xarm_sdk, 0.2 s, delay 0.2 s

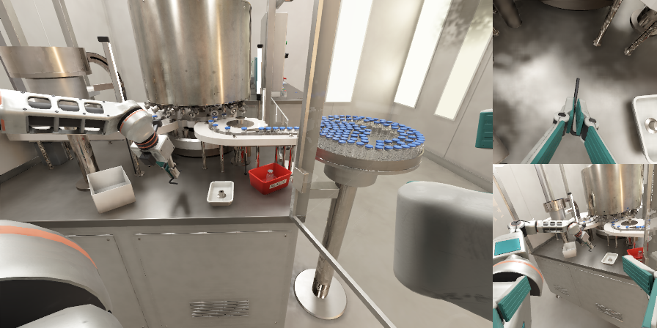R 361 54 405, 11 96 -24, 99 -12 -3, 144. L 532 709 72, 44 24 -87, 48 -88 0, 5. Camera 224 63 448, 65 61 -45, 68 -73 0
right.set_servo_cartesian([360.6, 53.8, 404.6, -172.8, -76.0, 76.2])
right.set_gripper_position(849)
left.set_servo_cartesian([531.7, 709.5, 71.7, 179.9, -30.0, 28.9])
left.set_gripper_position(29)

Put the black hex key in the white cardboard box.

right.set_servo_cartesian([360.7, 53.8, 404.4, -172.7, -76.0, 76.1])
right.set_gripper_position(850)
left.set_servo_cartesian([498.3, 736.1, 93.1, 179.9, -29.9, 36.2])
left.set_gripper_position(24)
